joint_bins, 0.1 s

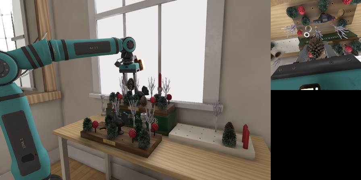R joints 19 -14 97 5 88 -29, 513 -140 352, 17 3 -98, -17 99 0, 51. Camera -162 -694 445, 78 60 -15, 61 -79 -2

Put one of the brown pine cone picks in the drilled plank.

118 123 134 126 125 137 106
